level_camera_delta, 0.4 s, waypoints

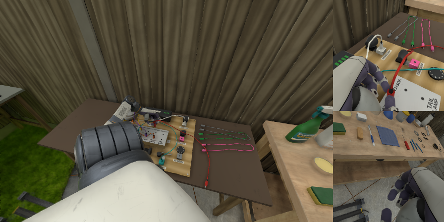R 538 355 -305, 0 100 0, 85 0 52, 6, tips 18 32 106, 18 62 108, 7 44 74, -10 40 66, -22 39 59. L -75 649 547, 33 77 -55, -85 -1 -53, 1, tips 18 -35 107, 18 -57 109, 6 -45 62, -10 -43 56, -22 -41 50. Base. Head 58 43. Camera 1558, 0 69 73, 100 0 0

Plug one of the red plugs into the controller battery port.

R501500500500500500501t500500500i500500500m500500500r500500500l500500500 L493513503496502496499t503474481i507528478m500500500r500500500l500500500 B500500500 E499500
